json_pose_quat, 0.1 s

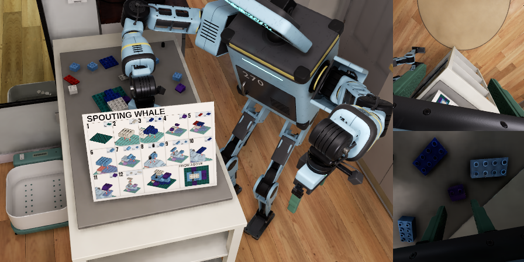R 500 -243 77, -1 -1 -100, -24 97 0, 43. L 585 398 379, 0 0 -100, 100 -10 0, 110. Base. Camera 1285 541 1296, -55 -39 -74, -63 77 6
{"right": {"position": [0.500, -0.243, 0.077], "rotation": [0.006, 0.121, -0.993, 0.003], "gripper": 0.043}, "left": {"position": [0.585, 0.398, 0.379], "rotation": [0.001, 0.741, 0.672, -0.002], "gripper": 0.110}, "base": [0.000, 0.000, 0.000]}

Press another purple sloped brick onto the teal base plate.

{"right": {"position": [0.498, -0.245, 0.077], "rotation": [0.005, 0.121, -0.993, 0.001]}, "left": {"position": [0.583, 0.396, 0.380], "rotation": [0.000, 0.741, 0.672, -0.001]}, "base": [0.000, -0.001, 0.000]}
